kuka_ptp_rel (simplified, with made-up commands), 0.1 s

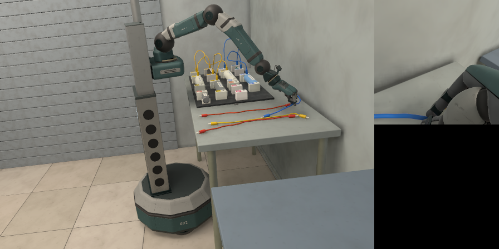R joints 44 62 80 -5 38, 595 -470 853, 39 13 -91, 29 -96 -1, 0, tips 16 36 126, 17 52 126, 7 45 66. Torso joints 685. Base. Camera -179 -1699 1371, 17 91 -39, 97 -22 -10

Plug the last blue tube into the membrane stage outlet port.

PTP_REL {A1 0.37, A2 -2.57, A3 2.94, A4 -0.04, A5 -0.71}
GRIP(0.1)
SET_thumb({thumb_x -0.2, thumb_y 1.4, thumb_z -0.6})
SET_index({index_x -0.2, index_y -1.5, index_z -0.6})
